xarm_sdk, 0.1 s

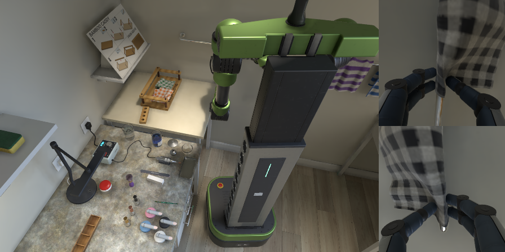R 605 -83 373, 95 -26 -16, 16 -4 99, 13, tips 0 -16 145, 12 13 148, -12 14 147. L 657 106 369, 96 -27 1, 1 0 -100, 13, tips 0 15 145, 12 -16 148, -12 -16 148. Base. Camera -855 403 1219, 68 -2 -73, -2 -100 0
right.set_servo_cartesian([604.7, -83.5, 373.3, 99.3, 0.0, 74.6])
right.set_gripper_position(88)
right.move_thumb(0.0, -16.4, 145.3)
right.move_index(11.5, 13.4, 147.8)
right.move_middle(-11.5, 14.1, 147.4)
left.set_servo_cartesian([657.5, 106.3, 369.3, -89.7, 0.3, -105.5])
left.set_gripper_position(91)
left.move_thumb(0.0, 14.6, 145.4)
left.move_index(11.5, -16.3, 147.7)
left.move_middle(-11.5, -15.7, 147.6)
base.move(0.0, 0.0, 0.0)

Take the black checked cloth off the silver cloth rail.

right.set_servo_cartesian([601.1, -82.1, 373.7, 99.4, 0.0, 74.6])
right.set_gripper_position(1)
right.move_thumb(0.0, -7.2, 141.8)
right.move_index(11.5, 2.4, 143.0)
right.move_middle(-11.5, 3.3, 143.4)
left.set_servo_cartesian([653.7, 108.1, 369.8, -89.7, 0.3, -105.5])
left.set_gripper_position(2)
left.move_thumb(0.0, 4.0, 141.5)
left.move_index(11.5, -4.1, 143.2)
left.move_middle(-11.5, -4.9, 143.8)
base.move(-0.6, 0.1, 0.0)
